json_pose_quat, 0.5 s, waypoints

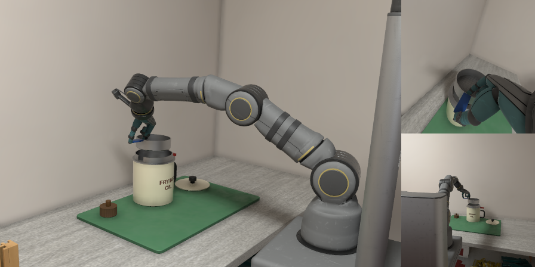R 673 -33 227, 44 5 -90, -9 -99 -10, 27, tips 12 12 105, 12 64 105, 5 38 53. Base. Camera -180 993 560, 51 -83 -23, -85 -53 4
{"arm": {"position": [0.673, -0.033, 0.227], "rotation": [0.038, -0.973, 0.057, -0.222], "gripper": 0.027, "thumb": [0.012, 0.012, 0.105], "index": [0.012, 0.064, 0.105], "middle": [0.005, 0.038, 0.053]}, "base": [0.000, 0.000, 0.000]}

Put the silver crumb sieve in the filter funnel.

{"arm": {"position": [0.673, -0.035, 0.211], "rotation": [0.023, -0.961, 0.057, -0.271], "gripper": 0.011, "thumb": [0.012, 0.028, 0.101], "index": [0.015, 0.047, 0.102]}}
